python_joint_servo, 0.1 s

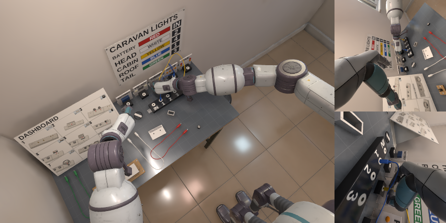R joints 95 10 -97 66 22 -28 1, 943 157 852, 77 -17 -62, 20 98 -1, 0, tips 22 43 134, 27 67 136, 9 56 78. L joints 49 68 -7 108 81 -66 -56, 708 484 1124, 52 25 -81, -43 90 0, 119, tips 21 14 152, 30 -130 154, 6 -130 154. Torso joints 482. Base. Camera 366 461 1911, 34 -22 -92, -53 -85 0
right.servo_j([1.654, 0.179, -1.691, 1.146, 0.382, -0.486, 0.020])
right.gripper.move(0.000)
right.move_thumb(0.022, 0.043, 0.134)
right.move_index(0.027, 0.067, 0.136)
right.move_middle(0.009, 0.056, 0.078)
left.servo_j([0.848, 1.191, -0.122, 1.883, 1.415, -1.147, -0.970])
left.gripper.move(0.119)
left.move_thumb(0.021, 0.014, 0.152)
left.move_index(0.030, -0.130, 0.154)
left.move_middle(0.006, -0.130, 0.154)
torso.move(0.482)
base.move(0.000, 0.000, 0.000)

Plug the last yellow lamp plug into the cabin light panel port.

right.servo_j([1.644, 0.175, -1.691, 1.130, 0.374, -0.476, 0.021])
right.move_thumb(0.027, 0.065, 0.122)
right.move_index(0.032, 0.047, 0.123)
left.servo_j([0.856, 1.188, -0.126, 1.879, 1.414, -1.150, -0.971])
left.move_thumb(0.021, 0.013, 0.152)
